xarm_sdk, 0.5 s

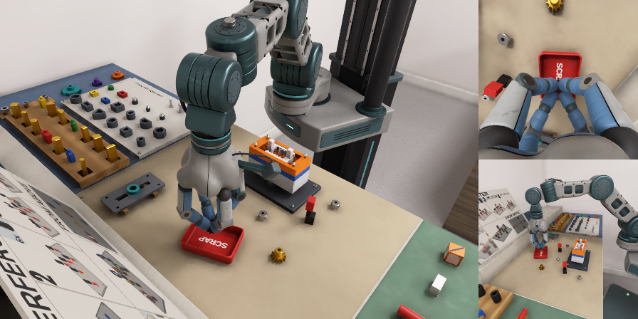R 562 418 64, 0 0 -100, 100 1 0, 9, tips 0 -14 157, 14 0 157, 0 15 158, -15 0 157. Base. Camera 740 841 537, -38 -71 -60, -89 45 3
arm.set_servo_cartesian([562.5, 417.7, 64.1, -179.8, 0.2, 90.4])
arm.set_gripper_position(49)
arm.move_thumb(0.0, -13.7, 157.3)
arm.move_index(13.8, 0.0, 157.3)
arm.move_middle(0.0, 14.6, 157.6)
arm.move_ring(-14.6, 0.0, 157.2)
base.move(0.0, 0.0, 0.0)

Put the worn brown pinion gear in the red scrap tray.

arm.set_servo_cartesian([566.5, 415.6, 50.4, -180.0, 0.1, 90.4])
arm.set_gripper_position(0)
arm.move_thumb(0.0, -9.2, 155.3)
arm.move_index(7.1, 0.0, 154.1)
arm.move_middle(0.0, 6.6, 154.0)
arm.move_ring(-6.3, 0.0, 153.8)
base.move(0.2, 0.0, 0.0)
